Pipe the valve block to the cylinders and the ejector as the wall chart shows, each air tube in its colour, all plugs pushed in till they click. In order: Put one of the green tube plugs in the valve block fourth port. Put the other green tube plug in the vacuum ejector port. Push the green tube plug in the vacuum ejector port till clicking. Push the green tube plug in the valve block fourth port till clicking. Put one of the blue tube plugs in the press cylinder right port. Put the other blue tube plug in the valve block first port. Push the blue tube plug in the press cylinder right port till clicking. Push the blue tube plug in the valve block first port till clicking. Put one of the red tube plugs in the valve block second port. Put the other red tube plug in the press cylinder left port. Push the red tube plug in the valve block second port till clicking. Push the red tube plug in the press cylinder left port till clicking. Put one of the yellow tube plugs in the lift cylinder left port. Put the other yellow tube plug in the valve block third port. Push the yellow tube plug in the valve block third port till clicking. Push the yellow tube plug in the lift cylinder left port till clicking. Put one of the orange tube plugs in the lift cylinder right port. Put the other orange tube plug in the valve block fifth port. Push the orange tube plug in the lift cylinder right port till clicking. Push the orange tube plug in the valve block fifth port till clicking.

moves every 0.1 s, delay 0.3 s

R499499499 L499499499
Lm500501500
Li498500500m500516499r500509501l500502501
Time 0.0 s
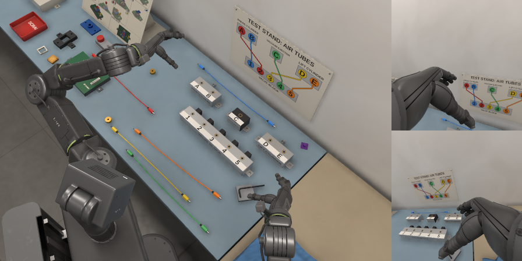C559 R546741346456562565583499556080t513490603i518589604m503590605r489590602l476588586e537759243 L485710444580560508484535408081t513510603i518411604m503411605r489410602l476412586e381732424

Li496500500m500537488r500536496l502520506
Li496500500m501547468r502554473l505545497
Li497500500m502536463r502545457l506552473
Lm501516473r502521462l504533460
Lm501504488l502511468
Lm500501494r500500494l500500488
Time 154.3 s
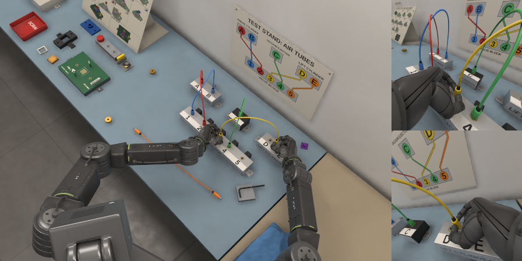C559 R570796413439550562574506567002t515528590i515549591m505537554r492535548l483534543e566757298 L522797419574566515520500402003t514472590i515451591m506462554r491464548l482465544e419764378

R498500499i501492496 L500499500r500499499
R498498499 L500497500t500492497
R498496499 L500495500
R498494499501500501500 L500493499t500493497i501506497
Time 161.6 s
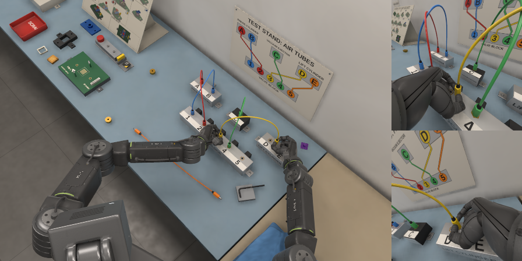C559 R570795413436543564573508567002t515528590i515549591m505537553r492536547l482535542e564761298 L521798419569571512520498402003t515472590i515451591m506462554r492464548l482465544e421762379

L500501500t500492496i502508496
R497502500 L500499500t500492497
R497499500 L500497500
R497497499 L500494500t500493497i501507497
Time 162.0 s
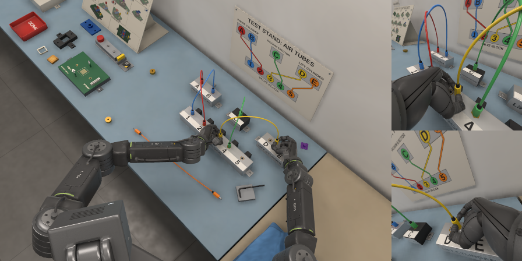C559 R570795413437544564573508567002t515529590i515549591m505537553r492536547l482535542e564760298 L521798419569571512520498402003t515472590i515451591m506462553r492464547l482465543e421762379

R497496499 L500494500t500496498i500504498
Lt500497499i499503498
Lm500500501r500501501l500500501
Rt500507497i501493497 L499498499
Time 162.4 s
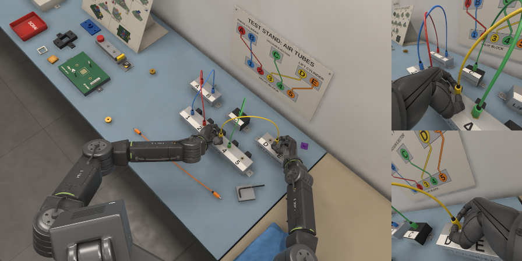C559 R570795413436543564573509567002t515529590i515549591m505537552r492536547l482535542e564760298 L522798419569572512520498402002t514472590i517451591m506462553r492464547l482465543e421762379

Rt500506498i501495498
Ri501495497
hold
R498499500502500500500i501494497
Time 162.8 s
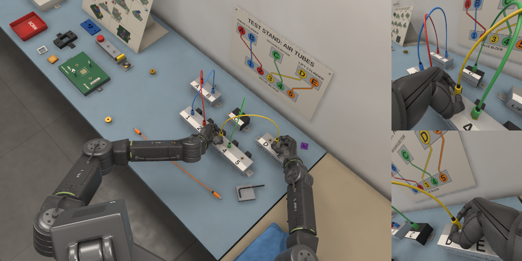C559 R570794413436543564573509568002t515529590i515549591m505537552r492536547l482535543e565760297 L522797419569571512520498402003t514472590i515451591m506462554r492465548l482465544e421761379

R497500500506500500500 L499501500
R498502500508500500500 L499503500501500499500
R499504499 L499504500
R499505499t501507496i502493496 L499505499
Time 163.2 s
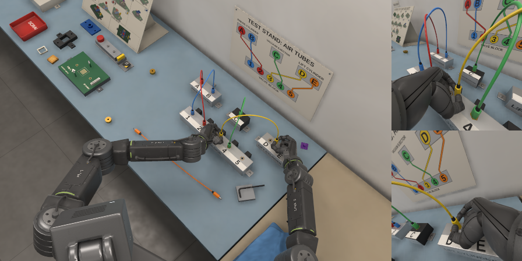C559 R570794413436542564573508568002t514529591i515549591m505537552r492536547l482535543e565760297 L522797419569571512520498402003t514472590i515451591m506462554r492465548l482465544e421761379

R499507499t501508496i502492496 L500505500
R499507499 L500505500
hold
Lm500500501
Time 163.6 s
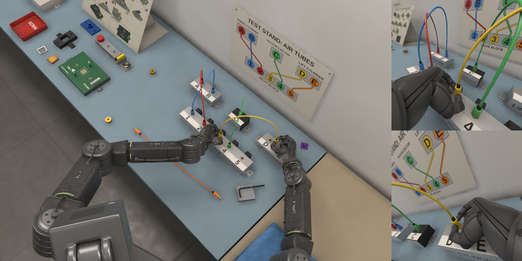C559 R570794413436538567573504568002t514529590i516549591m505537552r492536547l482535542e562764297 L521798419570571513520499402003t514472590i515451591m506462554r492465548l482465544e421762379

Rl499500501 Lt500496498i501505498
Lt500495498i501506498m500500499
Lt500494497i501506497r499499499l500500499
Li501507497
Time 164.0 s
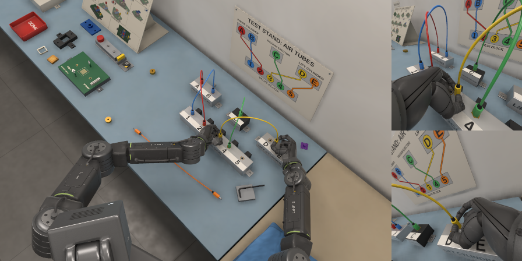C559 R570795413436539567573503568002t514529590i517549591m505537552r492536547l483535542e562765297 L521798419570571513520499402003t514472590i515451591m506463554r492465548l482465544e421763379

R498504499 L500501500t500492497i501508496
R498502499 L500499500
R498500499 L500496500
R498498499 L501494500
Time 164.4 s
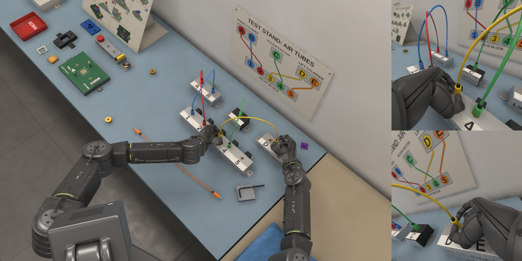C559 R570795413437539567573503568002t514529590i517549591m505537552r492536547l483535541e562765297 L521798419570571513520499402002t515472590i515451591m506462553r491464547l481465543e421763379

R498497499 L500494500t500495498i501506497m500500499
R498497499 Lt500498499i501504498
Lm500500501l501500501
L500498499r500501501
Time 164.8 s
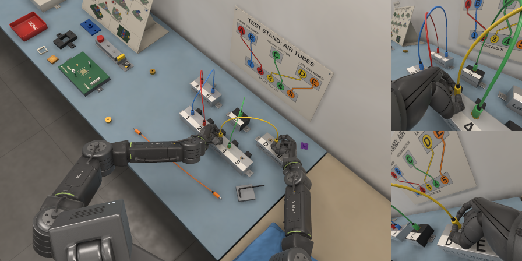C559 R570795413436539567573504568002t514529590i517549591m505537552r492536547l482535542e562764297 L522798419569571513520499402002t514471590i515451591m506463553r491464547l481465543e421762379

hold
hold
R499501499496500502500 L499501500499500500500
R499502498493500503500 L499503500498500500500
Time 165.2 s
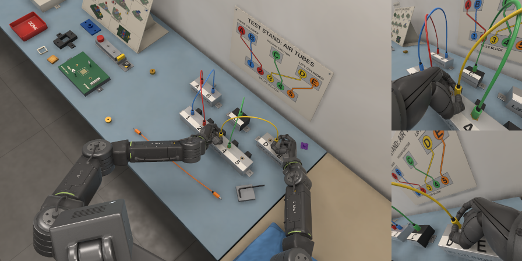C559 R570794413436538567573504568002t514529590i517549591m505537552r492536547l482535542e563764296 L522797419569571513520499402003t514472590i516451591m506463554r491464548l482465544e421762379

R499504498493500502500 L499504500
R499505498 L500505499
R499506498 L500505499499500500500
R499507498 L500505499
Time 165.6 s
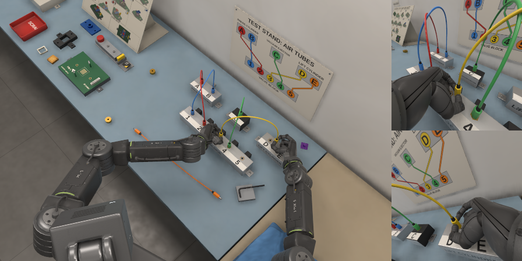C559 R570794413435540565573508568002t514529590i517549591m505537552r492536547l482535542e563763297 L522797419569571512520497402003t514472590i516451591m506462554r491465548l482465544e421762379

hold
R499506498500501502500 Lt500497499m500500501
Rt502508497 Lt500496499i500504498m499500500
Lt501495499i501505498m500500499r500499499
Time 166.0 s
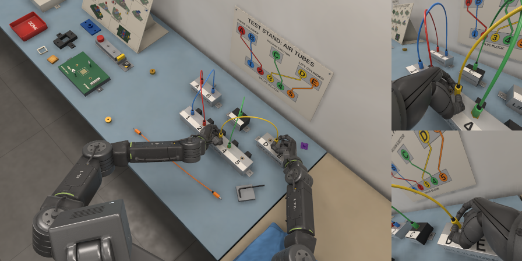C559 R570795413435542564573509568002t514529590i517549591m505537552r492536547l482535542e564761298 L522799419570571511520496402003t514472590i516451591m506462554r491465548l482465544e421763379

Lt501494498i501506497l500500499
Lt500493498
L500501500t500492497i501507496r500500499
R499503498 L500499500
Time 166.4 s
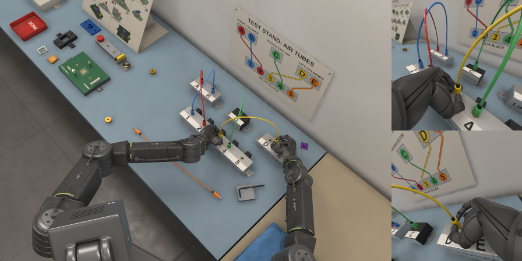C559 R570795413436542564573510567001t515529591i517549591m505537552r492536547l483535542e564761298 L522799419570571511520496402002t515472590i516452591m505462554r491464548l482465544e421763379

R498501498 L500497500
R498499498 L500495500
R498497498 L500493500t501494498i501506497m500500499l500499500
Lt501497499i501504498
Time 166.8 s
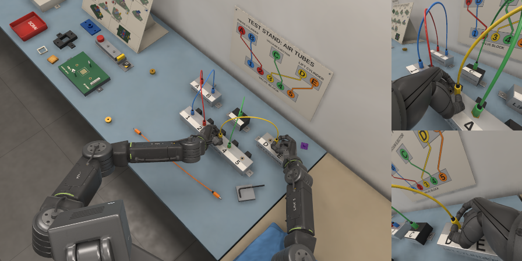C559 R570795413436542564573510567001t515529591i517549591m505537552r492536547l482535542e564761298 L521799419569571511520496402002t514472590i515452591m505463553r491464547l482465543e421763379

Li501503498m500500501l500500501
Lr500500501
Lt500497499
Lm500500501
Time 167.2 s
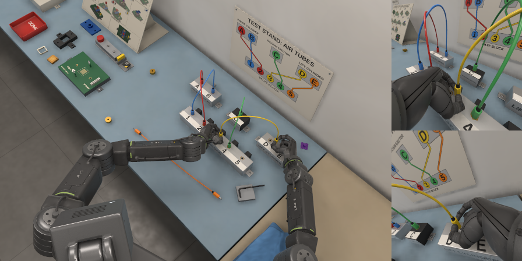C559 R570795413435542564573510567001t515529591i517549591m505537552r492536547l482535542e564760297 L522797419569571511520496402003t514472590i515451591m506463553r491464547l481465543e421762379

hold
hold
hold
hold
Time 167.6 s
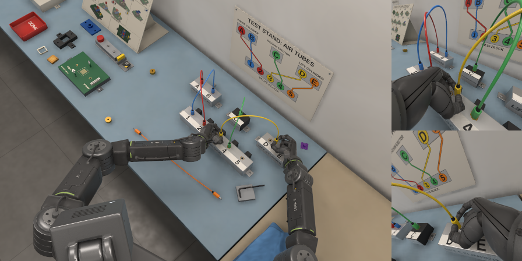C559 R570794413435541564573511567001t515529591i517549591m505537552r492536547l482535543e564760297 L522797419569571511520496402003t514472590i516451591m505463554r491464548l481465544e421762379

R496500503501500499500 L496500503500500501500
R493500508 L492500506499500501500
R489500512502500498500 L489501509498500502500e495494504
R488500513503500498500 L489501510498500502500e495493504
R490500510 L492501507
hold
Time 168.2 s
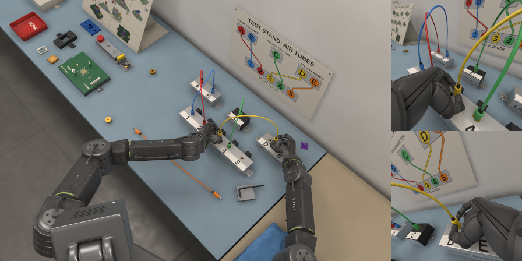C559 R569794414436541564573509567001t515529591i517549591m505537552r492536547l482535542e564760298 L520797420569572511520496402003t514472590i516451591m505463554r491464548l481465544e421762379

hold
L499499500
hold
hold
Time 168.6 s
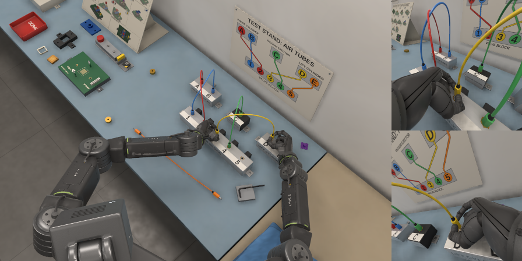C559 R567794417436541565573507568001t515529591i517549591m505537552r492536547l482535542e561761301 L518798422568573510520495402003t514472590i516451591m505463554r491464548l481465544e419760380

R497501500 L499500500
R497502500 L499502500500500501500
R497503500 L499503500
R497505500 L499504500
R497506499 L499505500
R497507499 L499505500
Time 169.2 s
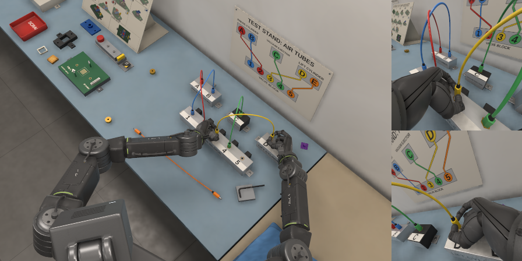C559 R566794418436541565574506567001t515529591i517549591m505537552r492536547l482535542e561761301 L518798423567573510520495402003t514472590i516451591m505463554r491464548l481465544e419760380

R497507500500500501500
hold
R496506500 L501502501t501496499i500503499
Rt502508496i500492496 Lt501495498i500504499l501500500
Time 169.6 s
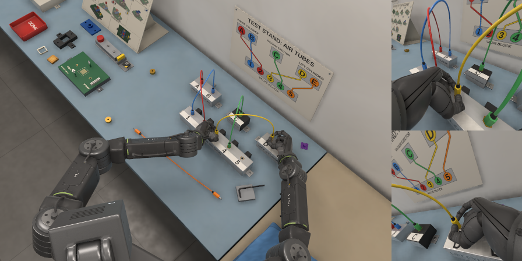C559 R567795418437542565574506567001t515529591i517549591m505537552r492536547l482535542e561762302 L518799422567574510520495402003t514472590i516451591m505463554r491464548l481465544e419761380

Lm500500499
Rt500508496 Lt501494498i501506498r500500499
L500501500499500501500t500493497i501507497l500500499
L500501500498500507500m500500499
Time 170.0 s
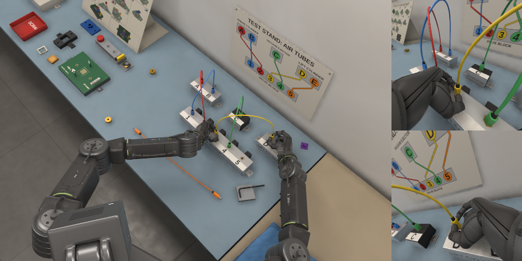C559 R567795418437543565574506567001t515529591i516549591m505537552r492536547l483535541e560761302 L518799422567574510520495402002t515472590i516451591m505463554r491464548l481465544e419761380

L501501500497500511500
L501501500498501510500t501492497
Lt501495498i501505498
R496505499 L500501500499500503500t501494498i501506497
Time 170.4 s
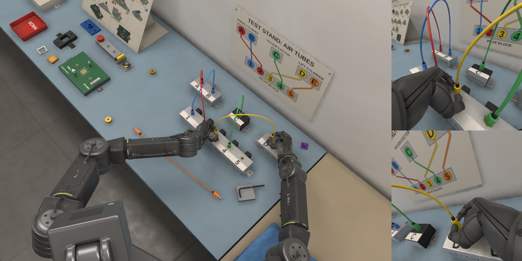C559 R567795418438543565574506567001t515529591i515549591m505537552r492536547l483535541e560761303 L517799423566575509520495402002t515472590i515452591m505463553r491464547l482465543e420760380

hold
Lt500492497i501507496
hold
R496504499
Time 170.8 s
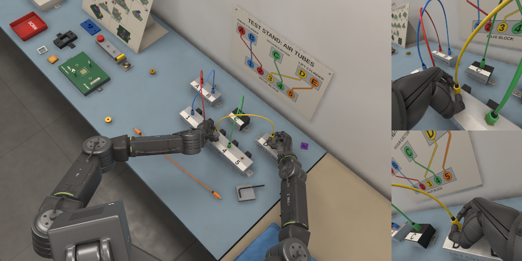C559 R567795418438543565574506567001t515529591i515549591m505537552r492536547l483535541e560761303 L517800422559581508520495402002t515472590i515451591m506463553r491464547l482465543e422758381

R496502499
R496499499
R496497499
R496497499
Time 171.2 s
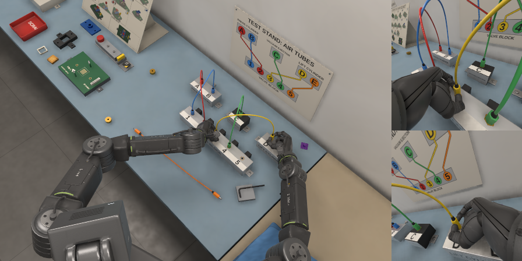C559 R567795418438543565574506567001t515529591i515549591m505537552r492536547l483535541e561761302 L517800422558581507520494402002t515471590i515451591m506463553r491464547l482465543e423758381

hold
R497498499
hold
hold
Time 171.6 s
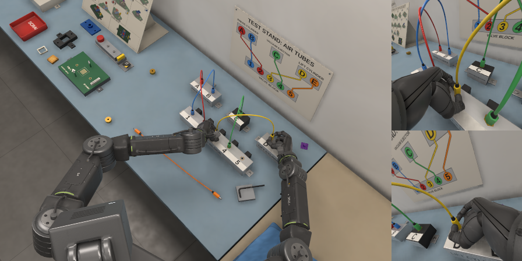C559 R566795418437543565574506567001t515529591i515549591m505537552r492536547l482535542e561761302 L518800423558581507520494402002t515471590i515452591m506463553r491464547l482465543e423758381

Lt500493497
Lt500497499i501503499
Lt500501500i500501500
Li500499500
Lt500502500i500498500
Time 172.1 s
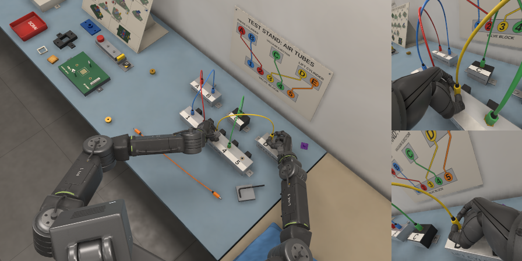C559 R566794418437542565574507567001t515529591i515549591m505537552r492536547l482535542e561761301 L518800423558581507520494402002t515471590i515452591m506463553r491464547l482465543e422758381

Lt500502500i500497500
Lt500502500
L500500500
hold
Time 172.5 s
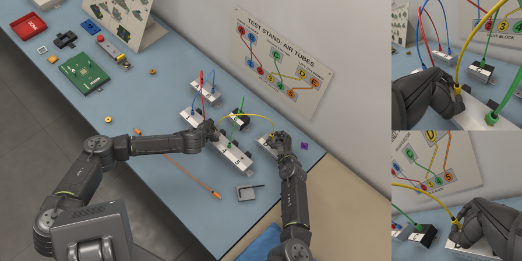C559 R566794418436541565574507567001t515529591i515549591m505537552r492536547l482535542e561761301 L518800423558581507520494402004t515473590i515450591m506463553r491464547l482465543e422758381

L500497500502500498500
L499493499504499495500
L499489499506498492500
L500488498506497491500i499499500m500500501r500500501l500500501
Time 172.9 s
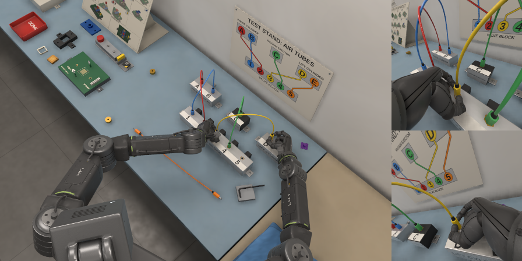C559 R566794418437541565574507567001t515529591i515549591m505537552r492536547l482535542e561761301 L518800423558581507520494402007t515475590i515448591m506463553r491464547l482465543e423758381

L500490498505498492500m500501503
Li500498500m500501504l500500502
Lm500500505r500503503l500501503
L500498499501500499500m500500505r500502504l501502504
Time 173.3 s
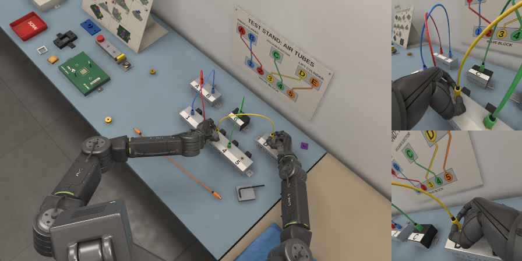C559 R566794418437541565574507567001t515529591i515549591m505537552r492536547l482535542e561761301 L518797423563576513522498402007t515475590i515448591m506463553r491464547l481465543e421760380

L499499500i500499501m500500505r500501503l501501503
Lr500500502l500500502
L499499500r500500502l500500501
L500498499l500500501
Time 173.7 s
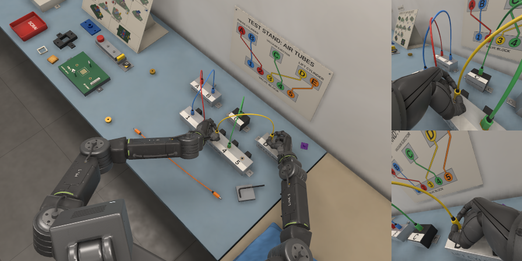C559 R566794418436541565574507567001t515529591i515549591m505537552r492536547l482535542e561761301 L518796422566573515523500403008t515475590i515446591m505463559r492466550l481466546e420760380

L500497498t500497501i500504500m500500501r500500503l501501502
Lt500495500i500505500
Lt500496500i500505500
Li501505500
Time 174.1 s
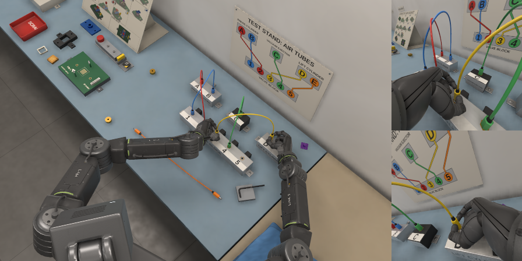C559 R566794418437541565574507567001t515529591i515549591m505537552r492536547l482535542e561761301 L518796423566573515523500403008t515475590i515445592m505464562r492466553l482467548e420760380

Lt500502499i500502498
Lt501498498i501505497m500500498r500500499l500499499
Lt501494496i501507495m500500497r500500497l501500498
Lt501492497i501506497
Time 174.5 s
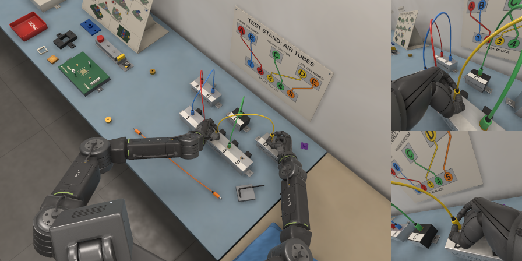C559 R566794418437541565574507567001t515529591i515549591m505537552r492536547l482535542e561761301 L518795422566573515522500403003t514472591i515450592m506464562r492466555l482468550e420760380

R498499499500500499500 Lt500492497i501507497m500500497l501500498
R498499500499499495500e502493504 Lm500500497r500500498l500500498
R497499502498499491500 Lt501492497i502508496r500500498l500500498e502497502
R497499503497498487500 Lm500500497r500500498l500500498
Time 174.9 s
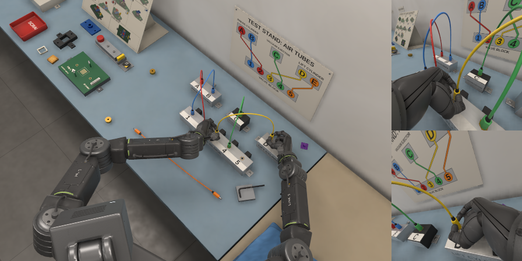C559 R566794418437541565574507567001t515529591i515549591m505537552r492536547l482535542e561761301 L518795422566573515522500403002t515472589i515451591m506464560r492466553l483467548e420760380

R497498503497498486500t500505497i501495497
R497498501t500504498i501496498 Lm500500497r500500498l500499498
Rt500503498m500500501
Rl501500501
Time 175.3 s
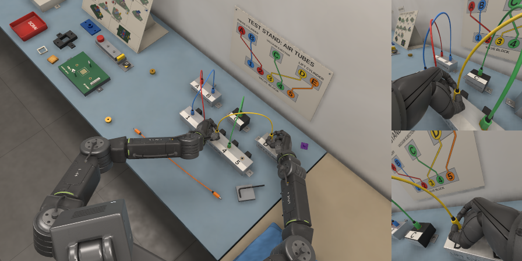C559 R566795418439548564573502568001t515529591i515549591m505537552r492536547l481535543e563757303 L518795422566573515523500403002t515472590i516451592m506463557r492467551l482467546e420760380

R498498498500500499500m500500502r500500501l501499501 Lm500499499r500499499l500499499
hold
hold
hold
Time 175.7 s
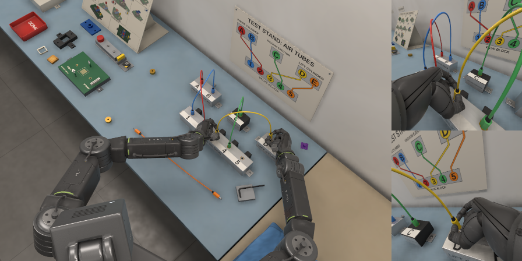C559 R566795419443554562572497569002t515528590i516549591m505537553r492536547l482535543e564754304 L518795422566573515522500403002t515472590i517451592m506463554r492467549l482466544e420760381

R498498498499500500500 Lm500500499r500499499l500499499
R499498498497501503500 L499498500501500498500
R499498497494501505500 L498498500503500497500
R499499497495501505500 L498498501
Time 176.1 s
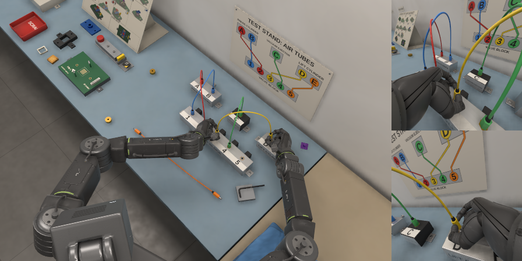C559 R566795419443554562572497569002t515528590i516549591m505537554r492536548l482534544e564754304 L518795422566573515522500403002t515472590i517451592m506463553r492466548l482466544e420760381

R499499497 Lr499499499
R499501498 L499501499
R499502498 L499502499
R498503499 L499504499
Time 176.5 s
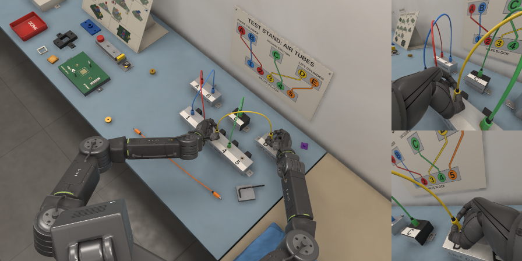C559 R566795419441555560573503569002t515528590i516549591m505537554r492536548l482534544e564752304 L518795423568571517523501403002t515472590i517451592m506463552r492465547l482465543e419760380

R498503499 L499504499
R498502499
hold
Rt501506498
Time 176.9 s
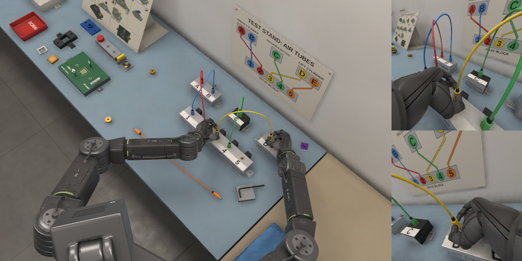C559 R566796418441554560573504568002t515528590i516549591m505537554r492536548l482534544e564753304 L518795423568571517522502403002t515472590i517451592m506463552r491464547l482465543e419761380

Rt501507497i501495498m500500499r500500499l500501500 L500501500
Ri501494497
Rt501508497i501493497l500501499
R498501499502500499500t501509496i501492496m500500499
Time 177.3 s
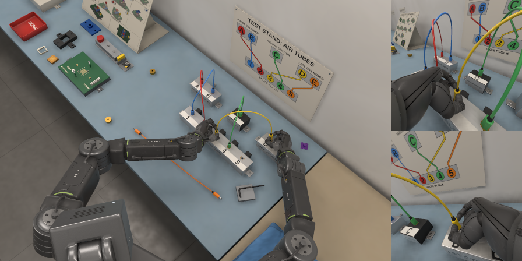C559 R566796418441555560573504568002t515528590i516549591m505537554r492536548l482534544e563753304 L518796422568571517522502403002t515472590i517451592m506463552r491464547l482465543e419761380

R499501499505499497500
R499500498504499494500
R499500498499500492500r500501499
R499500498494500491500 Lt502492497
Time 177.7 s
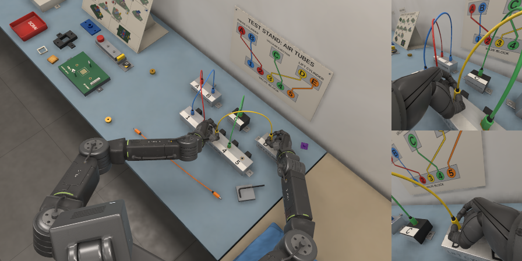C559 R566796418441555560573503568002t516529591i516549591m505537553r492536548l482535543e563753305 L518796423568571517522502403002t515472590i517451592m506463552r491464547l482465543e419761380

R499500498491500490500t499508496i501494497
R500499497490501490500t499505498i501496499
R500499497490501490500t498504498i501497499r499499501l500500501
R500499497492501491500m500500501
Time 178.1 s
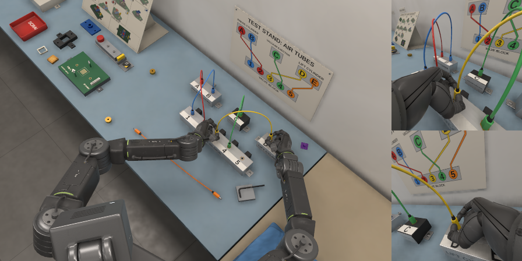C559 R566797418445559560573498569002t517529590i515549591m505537553r492536547l482535542e564751305 L518796423568571517522502403002t515472590i517451592m506463552r491464547l482465543e419761380

Rt498505497i500496498l500499501
R500500498497501497500t498507497i500495498
Ri501494497m500500499r500501499
Rt498508496i501493497
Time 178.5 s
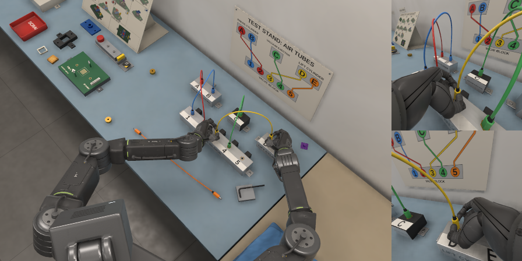C559 R567797418453570553573497569002t517528591i516549592m505537553r491536548l482535543e565746306 L518796423568571517523502403002t516472590i517451592m506463552r491464547l482465543e419761380

Rt498509495i501493496l500501499
R499500499t499512494i502490495l500501500 Lt501490495i500510494m500500501
R499502499t500519489i503484490m500500501r500499500 L500503499t502483490i502516489r500500501l501501501
R499503498t501523485i504481486 L500505499t503478486i505520485
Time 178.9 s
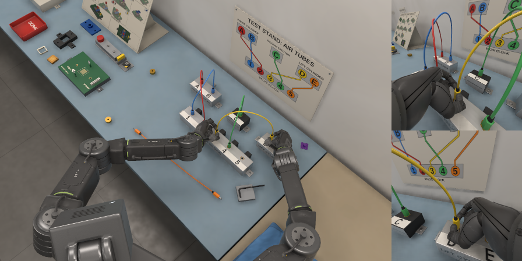C559 R567797418455573551573497568002t517528591i515549591m505537553r491536547l482534543e565746307 L518796423568571517522502403002t516472590i517451592m506463552r491464547l482465543e419761380

R500504498 L500506498
R500505498t501523484i504480485m500500499 L500506498r500500499
R499505497r500501499 L500506498l500499499
R498505497t500522484 L501505497i505521485m500500499
